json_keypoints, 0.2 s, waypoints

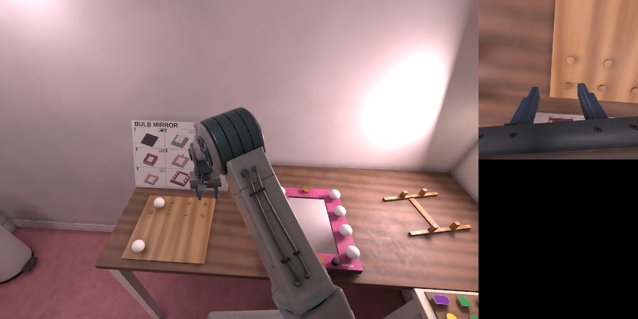R 568 256 94, 0 0 -100, -8 100 0, 54. Base. Camera 8 148 782, 75 -2 -67, -2 -100 0
{"arm": {"points": [568.2, 255.7, 214.2, 571.2, 218.8, 94.2, 565.3, 292.4, 94.1]}, "base": [0.0, 0.0, 0.000]}

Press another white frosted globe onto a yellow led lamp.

{"arm": {"points": [569.5, 306.3, 214.2, 572.4, 268.8, 94.4, 566.5, 342.4, 94.0]}}
